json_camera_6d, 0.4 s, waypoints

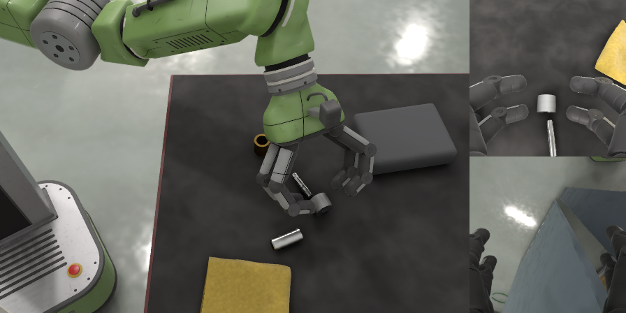R -977 370 296, 2 55 84, 86 -44 27, 126, tips 18 -74 147, 18 74 147, -18 74 147, -18 -74 147. L 114 57 626, 30 93 23, -92 34 -20, 43, tips 18 29 131, 18 -29 131, -18 -29 131, -18 29 130. Camera 590, -2 -55 -84
{"right": {"position": [-0.977, 0.370, 0.296], "rotation": [-0.517, -0.710, 0.478, 0.856, -0.443, 0.266], "gripper": 0.126, "thumb": [0.018, -0.074, 0.147], "index": [0.018, 0.074, 0.147], "middle": [-0.018, 0.074, 0.147], "ring": [-0.018, -0.074, 0.147]}, "left": {"position": [0.114, 0.057, 0.626], "rotation": [0.263, 0.152, -0.953, -0.918, 0.343, -0.199], "gripper": 0.043, "thumb": [0.018, 0.029, 0.131], "index": [0.018, -0.029, 0.131], "middle": [-0.018, -0.029, 0.131], "ring": [-0.018, 0.029, 0.130]}}

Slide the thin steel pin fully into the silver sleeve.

{"right": {"position": [-0.977, 0.370, 0.296], "rotation": [-0.517, -0.710, 0.479, 0.856, -0.443, 0.267], "gripper": 0.126, "thumb": [0.018, -0.074, 0.147], "index": [0.018, 0.074, 0.147], "middle": [-0.018, 0.074, 0.147], "ring": [-0.018, -0.074, 0.147]}, "left": {"position": [0.099, 0.024, 0.632], "rotation": [0.264, 0.152, -0.952, -0.918, 0.342, -0.200], "gripper": 0.043, "thumb": [0.018, 0.030, 0.131], "index": [0.018, -0.029, 0.131], "middle": [-0.018, -0.029, 0.130], "ring": [-0.018, 0.029, 0.130]}}
